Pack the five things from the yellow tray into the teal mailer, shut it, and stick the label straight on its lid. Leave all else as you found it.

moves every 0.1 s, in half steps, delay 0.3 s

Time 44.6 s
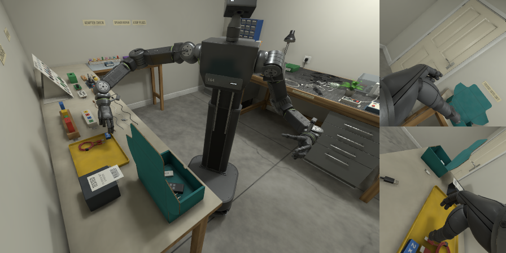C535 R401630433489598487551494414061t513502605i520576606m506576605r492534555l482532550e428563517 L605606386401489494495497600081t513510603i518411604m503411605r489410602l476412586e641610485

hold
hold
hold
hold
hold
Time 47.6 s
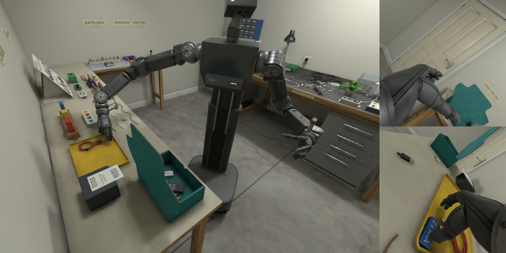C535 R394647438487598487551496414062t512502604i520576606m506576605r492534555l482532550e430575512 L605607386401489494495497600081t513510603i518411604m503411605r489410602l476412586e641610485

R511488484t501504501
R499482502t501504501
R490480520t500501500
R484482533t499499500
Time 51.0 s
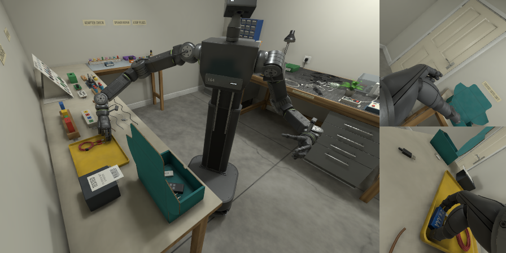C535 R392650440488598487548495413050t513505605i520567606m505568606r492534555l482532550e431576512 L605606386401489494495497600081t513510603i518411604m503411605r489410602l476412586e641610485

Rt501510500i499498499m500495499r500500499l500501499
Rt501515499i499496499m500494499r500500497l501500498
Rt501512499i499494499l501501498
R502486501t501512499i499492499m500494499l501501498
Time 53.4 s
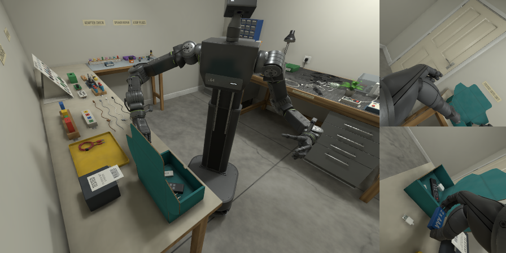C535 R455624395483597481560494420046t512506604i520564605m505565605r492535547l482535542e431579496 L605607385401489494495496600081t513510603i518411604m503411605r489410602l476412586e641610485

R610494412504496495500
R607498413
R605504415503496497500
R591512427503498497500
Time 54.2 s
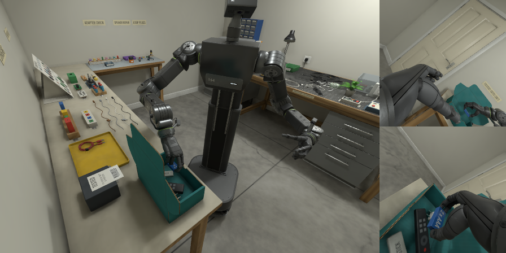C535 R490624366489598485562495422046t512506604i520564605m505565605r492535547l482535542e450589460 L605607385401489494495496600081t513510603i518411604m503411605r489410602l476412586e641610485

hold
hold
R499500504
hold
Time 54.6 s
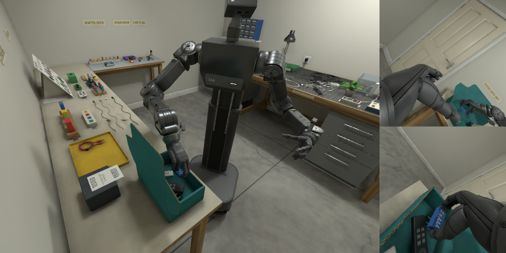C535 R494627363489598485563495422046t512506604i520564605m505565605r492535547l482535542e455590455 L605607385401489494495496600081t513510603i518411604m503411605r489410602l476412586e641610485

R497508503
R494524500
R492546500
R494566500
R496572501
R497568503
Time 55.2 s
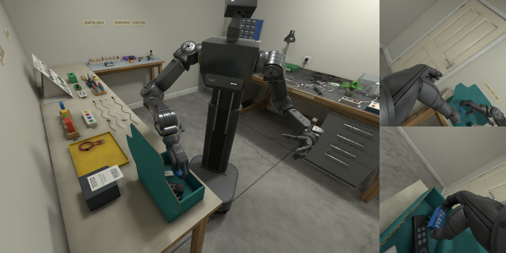C535 R494628363489598485563495422046t512506604i520564605m505565605r492535547l482535542e456591455 L605607385401489494495496600081t513510603i518411604m503411605r489410602l476412586e641610485

R498554501
R499544504
R499530502
R499516502
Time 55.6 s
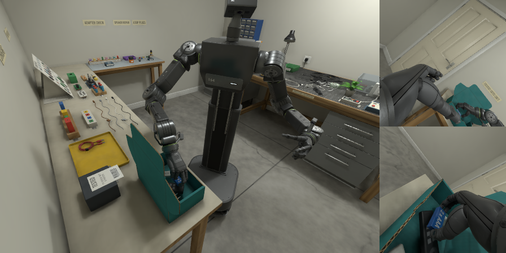C535 R493640362490598485563495422046t512506604i520564605m505565605r492535547l482535542e458594456 L605607385401489494495496600081t513510603i518411604m503411605r489410602l476412586e641610485

hold
hold
hold
hold
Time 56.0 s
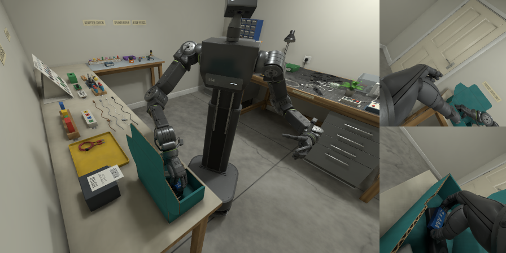C535 R493646362489598485563495422046t512506604i520564605m505565605r492535547l482535542e460596456 L605607385401489494495496600081t513510603i518411604m503411605r489410602l476412586e641610485

hold
R499498504
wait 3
Rt501510500i500495500m500496499r500501500
Rt500503500i500498500m500498500
Rt500499500i500501500m500501500r500499500
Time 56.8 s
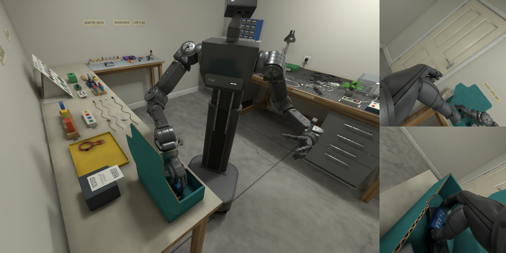C535 R493646363489598485563495422046t512506604i520564605m505565605r492535547l482535542e460596457 L605607385401489494495496600081t513510603i518411604m503411605r489410602l476412586e641610485

Rt500499500r500499500
Rt500499500i500502500m500502500
Rt500498500i500503500m500503500
Rt500495500i500507500m500507500r500500501l500500501
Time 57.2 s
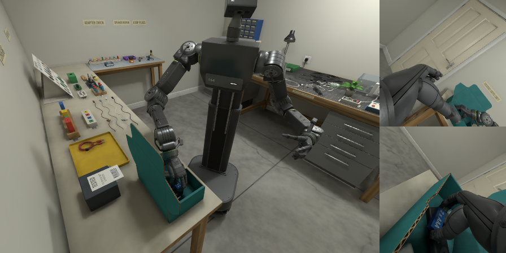C535 R493646363489598485563495422048t512505604i520565606m505566605r492535547l482535542e460597457 L605607385401489494495496600081t513510603i518411604m503411605r489410602l476412586e641610485

Rt500496500i500509500m500508500r500498502l501498502
Rt500499500r500499505l500499503
Rt500502500l500498505
R499496502r500500503l500499504
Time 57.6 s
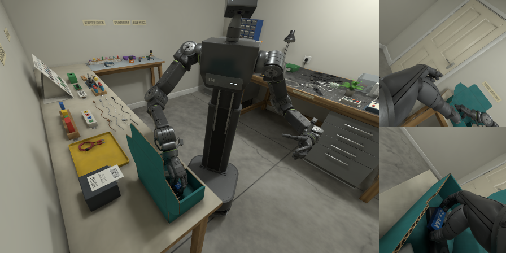C535 R493646363489598485563495422057t512501604i520571606m505571605r492535548l482535543e460596457 L605607385401489494495496600081t513510603i518411604m503411605r489410602l476412586e641610485

R499478502m500501500r500500502l500500503e490488497
R497456503r500500503l501500502
R494430505r500500502
R491416508r500500502
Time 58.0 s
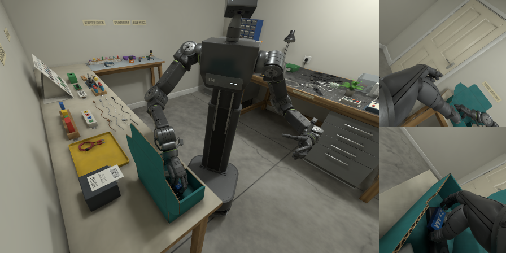C535 R493646363489598485563495422061t512502604i520576606m505575605r492534552l482533548e460596457 L605607385401489494495496600081t513510603i518411604m503411605r489410602l476412586e641610485

R491422510500502500500l500500501
R488438511499502502500
R493462510
hold
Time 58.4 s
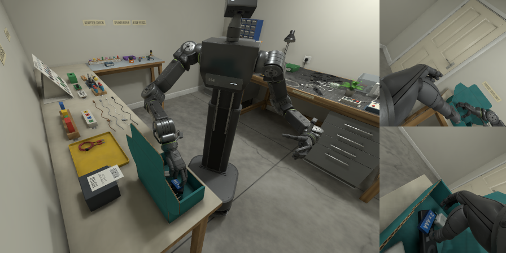C535 R492635363489598485563495422061t512502604i520576606m505576605r492534555l482533549e456593456 L605607385401489494495496600081t513510603i518411604m503411605r489410602l476412586e641610485

R497492503
hold
R499498502
hold
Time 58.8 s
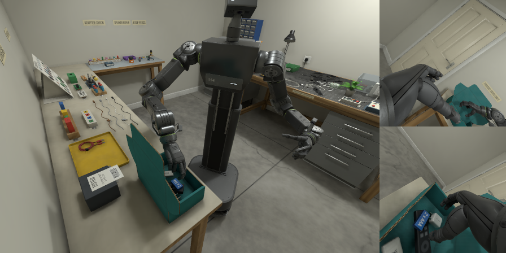C535 R491629364488598485562495422061t512502604i520576606m505576605r492534556l482533550e453590457 L605607385401489494495496600081t513510603i518411604m503411605r489410602l476412586e641610485

R493490508t500494500i500506500m500506500
R480476519498502501500t500489499i500512499m500512500
R457464537497506503500t500489499m500512500
R432464561496510507500i500506499
R411472580495512509500
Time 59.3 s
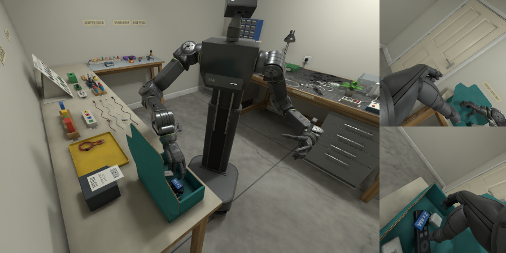C535 R490628364488598485562495422061t512502604i520576606m505576605r492534556l482533550e453590457 L605607385401489494495496600081t513510603i518411604m503411605r489410602l476412586e641610485

R400484591493514510500
R395494598493516510500
R397502601495518511500
R400506604495520509500
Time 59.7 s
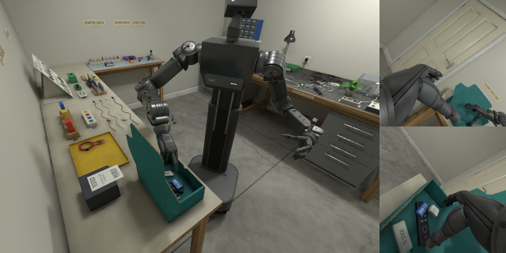C535 R483623371485598483559495420081t512490603i520588605m505588605r492534556l482533550e445589466 L605607385401489494495496600081t513510603i518411604m503411605r489410602l476412586e641610485

R404506605496524507500
R401506602496526505500
R393508591499528504500
R383508578499530502500
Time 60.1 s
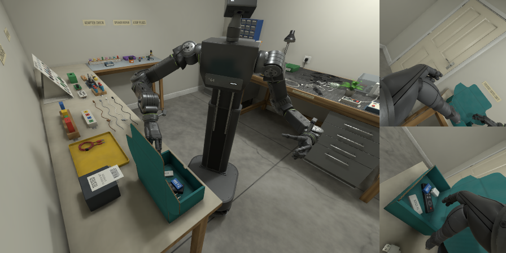C535 R464622389477596481550495414081t512490603i520588605m505589605r492534556l482533550e435585486 L605607386401489494495497600081t513510603i518411604m503411605r489410602l476412586e641610485

R375506563499530502500
R368506550499528502500
R365506541502526501500
R362506536502526501500
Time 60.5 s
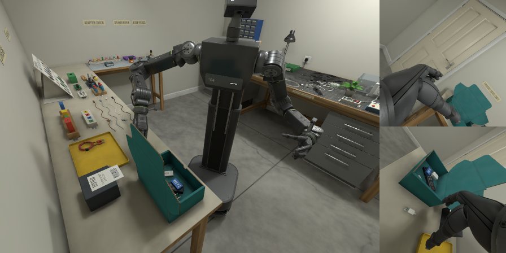C535 R446624405472595483536494407081t512490603i520588605m505589605r492534556l482533550e430576504 L605607386401489494495497600081t513510603i518411604m503411605r489410602l476412586e641610485

R363506532500526500500
R362506530499526502500
R362508528499524502500
R360510527499524502500
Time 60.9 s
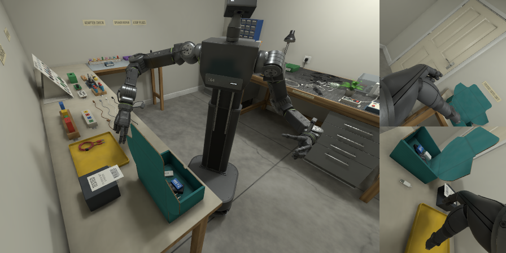C535 R423625412470595488521495402081t512490603i520588605m505589605r492534556l482533550e428568512 L605607386401489494495497600081t513510603i518411604m503411605r489410602l476412586e641610485

R361512525499524502500e499506481
R363516524501522502500
R368518521501522502500
R388522519501518502500
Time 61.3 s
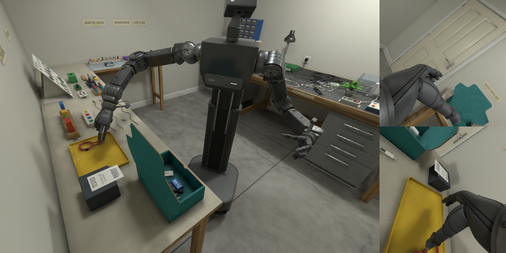C535 R400627417469595492507494400081t512490603i520588605m505589605r492534556l482533550e428567513 L605607386401489494495497600081t513510603i518411604m503411605r489410602l476412586e641610485

R416526515499514502500
R449524510499510502500
R475514505
hold
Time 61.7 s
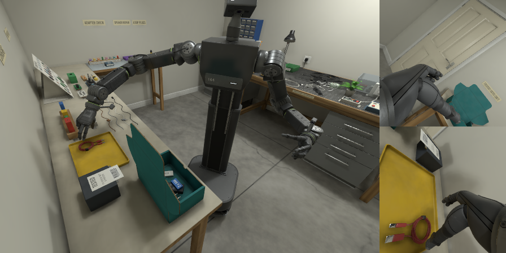C535 R378630421468595497495495400081t512490603i520588605m505589605r492534556l482533550e428570507 L605606386401489494495497600081t513510603i518411604m503411605r489410602l476412586e640610485

hold
hold
hold
hold
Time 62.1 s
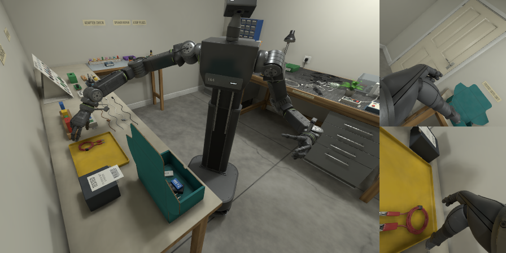C535 R371633423467594498490495401081t512490603i520588605m505589605r492534556l482533550e429573504 L605606386401489494495497600081t513510603i518411604m503411605r489410602l476412586e640610485

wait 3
R504522499
R506548500
R506570500
R504578501
R502570501
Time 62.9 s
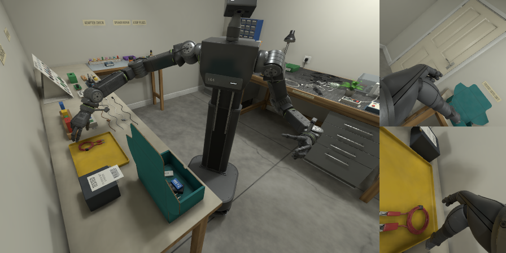C535 R371635423467594498490495401081t512490603i520588605m505589605r492534556l482533550e429573503 L605606386401489494495497600081t513510603i518411604m503411605r489410602l476412586e640610485

R503556503
R501532502
R501514502
hold
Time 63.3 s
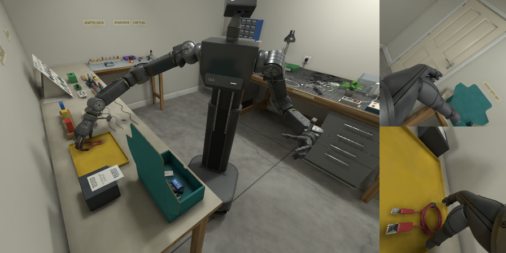C535 R371647422467594498490495401081t512490603i520588605m505589605r492534556l482533550e431580499 L605607385401489494495496600081t513510603i518411604m503411605r489410602l476412586e640610485

hold
hold
Rt501502501i499496501m500497500
Rt500504501i499494501m500495500
Rt500504501i500494500m500495500
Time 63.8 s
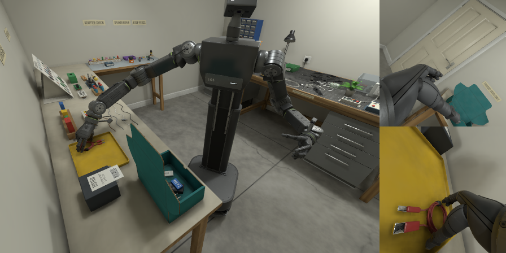C535 R371650423467594498490495401081t512490603i520588605m505589605r492534556l482533550e433583497 L605607386401489494495496600081t513510603i518411604m503411605r489410602l476412586e640610485

Rt500504501i500496500m500495500
Ri500496500m500495500
Ri500495500m500495500
Rt500503500m500495500
Ri500496500m500495500
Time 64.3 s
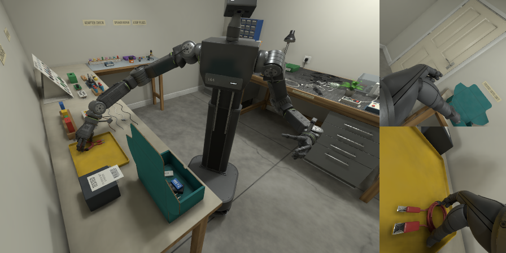C535 R371650422467594498490495401075t512494605i520581605m505583605r492534556l482533550e433583497 L605607385401489494495497600081t513510603i518411604m503411605r489410602l476412586e640610485

Rt500498500i500501500m500495500
Rt500501500i500499500m500499500
Rt500508501i500497500m500498500r500500499l500500499
Rt500514502i500494500m500497500r500500497l500500498
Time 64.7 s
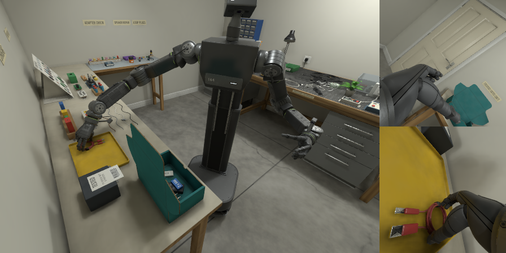C535 R371650422467594498490495401068t513496605i520577605m505578605r492534556l482533550e433583497 L605607385401489494495496600081t513510603i518411604m503411605r489410602l476412586e640610485

R502494501t500513502m500495500l501500498
R504474501t500512501i500493500m500493499l501500498
R506450500r500500498l501500498
R521424494502498499500r500500498l500500498
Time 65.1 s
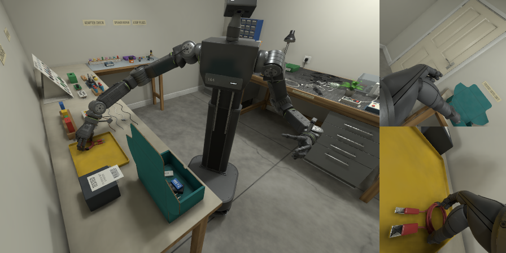C535 R371650423467594498490495401067t513497605i520576605m505577605r492534554l482533549e433583497 L605607386401489494495496600081t513510603i518411604m503411605r489410602l476412586e640610485

R538408484504494499500m500494500r499500498l500500498
R569414473506492500500r499500498l500500498
R595432462507490498500
R615452457507488498500r500501498l500500498
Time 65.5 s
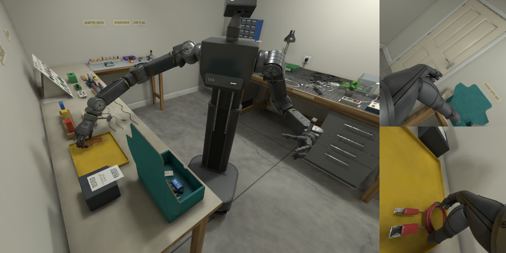C535 R372644422467594498491495401066t513498605i520575605m505576605r492534552l483533547e431579500 L605606386401489494495497600081t513510603i518411604m503411605r489410602l476412586e640610485

R625466458507486498500
R632476464505486497500e496488505
R633480473502486499500
R635482482501486498500r500501499l500501499
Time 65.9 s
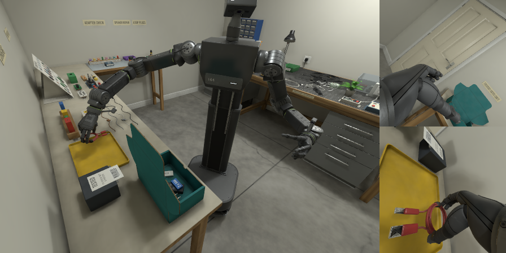C535 R385632416468595500496499400066t513498605i520575605m506576605r492534549l482533545e429572505 L605607386401489494495497600081t513510603i518411604m503411605r489410602l476412586e640610485

R637484489499486498500
R640486494498488499500
R640488494496488499500
R639488489494488498500t501512501i499494500r500501499l500501500
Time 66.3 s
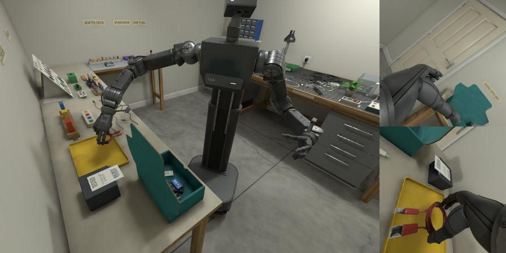C535 R404629411468595500503501400066t513498605i520575605m506576605r492534548l482533544e428571506 L605607385401489494495496600081t513510603i518411604m503411605r489410602l476412586e640610485

R635488482494488498500
R631486468494488498500
R626486454494490498500
R616488434494490500500
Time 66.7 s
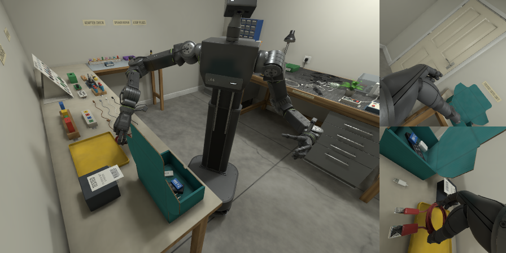C535 R430626409468595496510499401066t513498605i520575605m506576605r492535547l482534543e429573506 L605607386401489494495496600081t513510603i518411604m503411605r489410602l476412586e640610485

R605488421496490501500
R595490407496492499500
R587492399498492499500
R579494390498492499500e556528381
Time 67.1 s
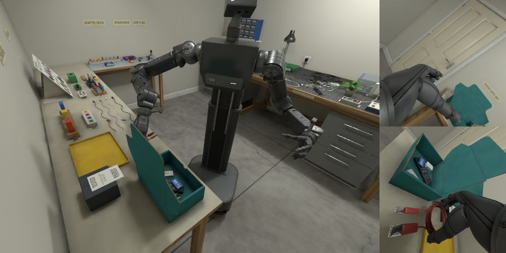C535 R451624401469594491517496401066t513498605i520575605m505576605r492536547l482535543e432582497 L605607386401489494495497600081t513510603i518411604m503411605r489410602l476412586e640610485

R571496388
R563502387498494499500
R553508393500494500500
R540514414
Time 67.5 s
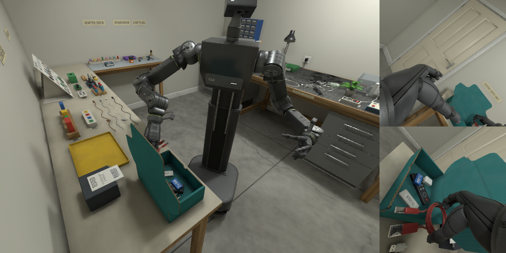C535 R465623384469594489521495402066t513498605i520575605m505576605r492536547l482535543e440590479 L605607385401489494495496600081t513510603i518411604m503411605r489410602l476412586e640610485

R526520441
R514516469
hold
Rt499512501
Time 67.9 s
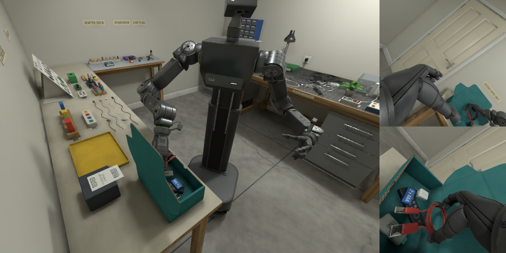C535 R475624366470595488524496403066t513498605i520575605m505576605r492536547l482535543e451591461 L605607385401489494495496600081t513510603i518411604m503411605r489410602l476412586e640610485

hold
hold
hold
hold
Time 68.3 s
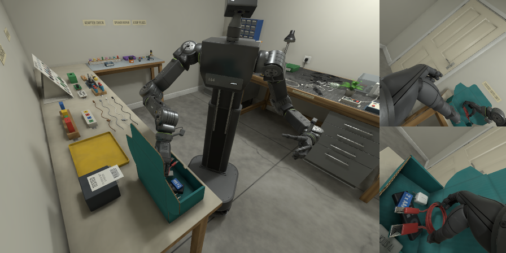C535 R476627362470595488524495403066t513498605i520575605m505576605r492536547l482535543e454591458 L605607385401489494495496600081t513510603i518411604m503411605r489410602l476412586e640610485

R497498503
R497500503
R497500503
hold
hold
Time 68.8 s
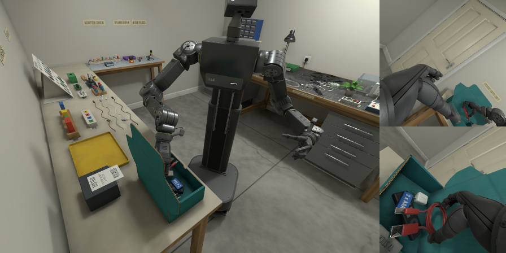C535 R476627362470595488524495403066t512498605i520575605m505576605r492536547l482535543e454591458 L605607385401489494495496600081t513510603i518411604m503411605r489410602l476412586e640610485

hold
R499514502
R499534504
R499558504
R499570504
R499572504
